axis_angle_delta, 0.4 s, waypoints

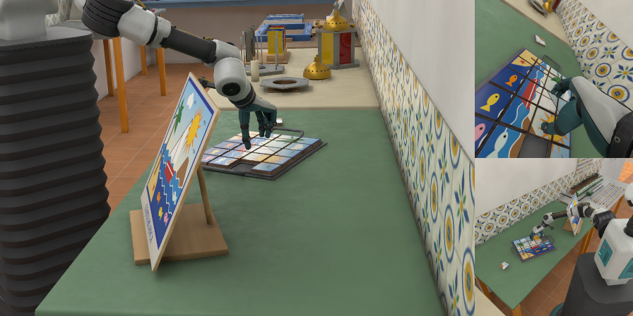R 339 -580 859, 11 3 -99, 95 29 11, 65, tips 15 7 124, 24 87 125, 6 87 125, -10 40 65, -22 39 58. Base. Camera -714 -1850 1341, 58 75 -31, 78 -62 -4

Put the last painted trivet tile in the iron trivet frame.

position: 11.0 10.0 0.6; rotation: 0.00 0.12 -0.99 23.9; thumb: 0.0 0.0 0.0; middle: 0.0 0.0 0.0; ring: 0.0 0.0 0.1; little: 0.1 0.0 0.1
base: 0.0 0.0 0.0
